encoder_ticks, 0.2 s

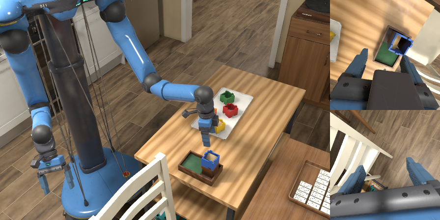R joints 10 -9 123 0 -79 -158, 489 -286 149, 57 -9 -82, -46 -86 -22, 94. L joints 12 34 79 -4 -105 24, 636 346 192, 12 9 -99, 60 -80 1, 77. Torso joints 696. Base. Camera 1397 -329 1201, -65 39 -65, 54 84 -4
2160,1947,3445,2050,1153,255,94,2182,2436,2951,2007,850,2322,77,696,0,0,2048

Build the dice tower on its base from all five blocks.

2161,1924,3455,2050,1195,254,94,2198,2374,3033,1968,869,2378,77,696,0,0,2048
